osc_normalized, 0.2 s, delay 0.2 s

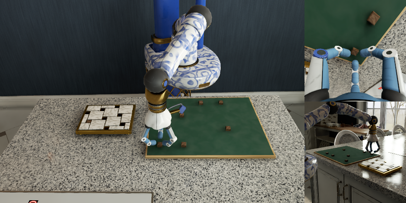R 555 -319 32, 1 1 -100, 89 -45 0, 26, tips 0 -21 132, 18 10 133, -18 10 133. Base. Camera 1227 -547 694, -79 25 -56, 33 94 -5

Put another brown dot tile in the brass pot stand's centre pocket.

[0.001, 0.000, -0.025, 0.000, 0.000, 0.000, 0.64, 0.000, 0.000, 0.000, 0.000, 0.000, 0.000, 0.000, 0.000, 0.000, 0.000, 0.000, 0.000]
